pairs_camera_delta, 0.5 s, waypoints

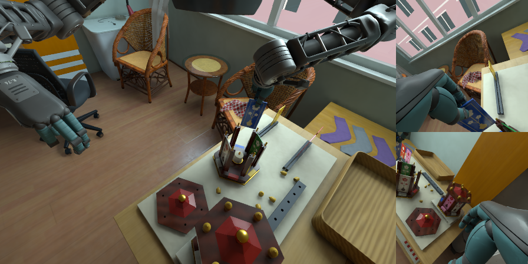R -269 12 364, -7 68 73, 88 39 -28, 63, tips 15 8 124, 23 86 125, 6 86 126, -10 40 66. L 206 -100 606, -6 64 77, -33 71 -62, 0, tips 15 -41 124, 23 -54 125, 6 -54 125, -10 -43 56. Base. Camera 1438, 7 -68 -73

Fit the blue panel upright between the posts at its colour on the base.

R: grip=-1 thumb thumb_x=-1 thumb_y=+0 thumb_z=+0 index index_x=+0 index_y=+0 index_z=+0 middle middle_x=+1 middle_y=+0 middle_z=+0 ring ring_x=+0 ring_y=+0 ring_z=+0 | L: position x=+0 y=+6 z=+5 rotation rx=-0.8 ry=-0.2 rz=-0.6 grip=+1 thumb thumb_x=+3 thumb_y=-17 thumb_z=-7 index index_x=-1 index_y=+9 index_z=-4 middle middle_x=-1 middle_y=+8 middle_z=-4 ring ring_x=+0 ring_y=+1 ring_z=+0 | base forward=+0 left=+0 turn_left=+0.0
